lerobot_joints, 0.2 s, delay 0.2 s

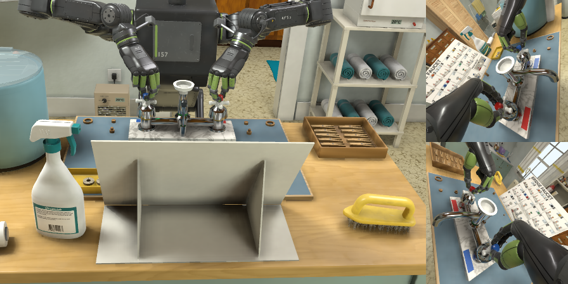R joints 122 43 -104 105 -80 57 -156, 488 -97 140, 1 0 -100, 77 64 1, 9, tips 16 36 123, 23 59 124, 6 60 124, -10 43 56, -22 42 51. L joints 124 44 -107 104 105 -55 16, 490 108 141, 1 0 -100, -73 69 -1, 10, tips 15 -35 124, 23 -58 125, 6 -60 125, -10 -43 56, -22 -42 51. Torso joints 281. Base. Camera 1774 -72 744, -86 11 -50, 9 99 7
{"right_j1.pos": 122.2, "right_j2.pos": 42.6, "right_j3.pos": -104.4, "right_j4.pos": 104.8, "right_j5.pos": -79.9, "right_j6.pos": 56.9, "right_j7.pos": -156.2, "right_grip.pos": 9, "right_thumb_x.pos": 15.6, "right_thumb_y.pos": 36.1, "right_thumb_z.pos": 123.1, "right_index_x.pos": 23.1, "right_index_y.pos": 59.2, "right_index_z.pos": 124.4, "right_middle_x.pos": 5.6, "right_middle_y.pos": 60.4, "right_middle_z.pos": 123.8, "right_ring_x.pos": -10.1, "right_ring_y.pos": 43.2, "right_ring_z.pos": 55.9, "right_little_x.pos": -21.9, "right_little_y.pos": 41.7, "right_little_z.pos": 50.6, "left_j1.pos": 124.2, "left_j2.pos": 43.8, "left_j3.pos": -107.4, "left_j4.pos": 103.5, "left_j5.pos": 105.3, "left_j6.pos": -55.0, "left_j7.pos": 15.9, "left_grip.pos": 10, "left_thumb_x.pos": 14.7, "left_thumb_y.pos": -34.7, "left_thumb_z.pos": 123.6, "left_index_x.pos": 23.4, "left_index_y.pos": -58.1, "left_index_z.pos": 125.5, "left_middle_x.pos": 6.5, "left_middle_y.pos": -60.5, "left_middle_z.pos": 125.0, "left_ring_x.pos": -10.2, "left_ring_y.pos": -43.1, "left_ring_z.pos": 56.0, "left_little_x.pos": -21.9, "left_little_y.pos": -41.8, "left_little_z.pos": 50.7, "t1.pos": 281.2, "forward.pos": 0.0, "left.pos": 0.0, "turn_left.pos": 0.0}

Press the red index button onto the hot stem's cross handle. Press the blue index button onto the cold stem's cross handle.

{"right_j1.pos": 122.5, "right_j2.pos": 42.5, "right_j3.pos": -104.0, "right_j4.pos": 104.4, "right_j5.pos": -79.2, "right_j6.pos": 57.8, "right_j7.pos": -156.6, "right_grip.pos": 0, "right_thumb_x.pos": 15.6, "right_thumb_y.pos": 59.3, "right_thumb_z.pos": 113.2, "right_index_x.pos": 21.4, "right_index_y.pos": 49.0, "right_index_z.pos": 120.4, "right_middle_x.pos": 5.2, "right_middle_y.pos": 50.0, "right_middle_z.pos": 119.8, "right_ring_x.pos": -10.2, "right_ring_y.pos": 43.5, "right_ring_z.pos": 55.8, "right_little_x.pos": -21.5, "right_little_y.pos": 41.7, "right_little_z.pos": 50.5, "left_j1.pos": 124.3, "left_j2.pos": 43.8, "left_j3.pos": -107.4, "left_j4.pos": 103.6, "left_j5.pos": 105.4, "left_j6.pos": -55.1, "left_j7.pos": 16.0, "left_grip.pos": 0, "left_thumb_x.pos": 16.4, "left_thumb_y.pos": -50.5, "left_thumb_z.pos": 117.7, "left_index_x.pos": 21.7, "left_index_y.pos": -49.6, "left_index_z.pos": 122.5, "left_middle_x.pos": 5.5, "left_middle_y.pos": -53.3, "left_middle_z.pos": 121.8, "left_ring_x.pos": -10.4, "left_ring_y.pos": -43.0, "left_ring_z.pos": 55.9, "left_little_x.pos": -21.5, "left_little_y.pos": -41.8, "left_little_z.pos": 50.6, "t1.pos": 281.2, "forward.pos": 0.0, "left.pos": 0.0, "turn_left.pos": 0.0}
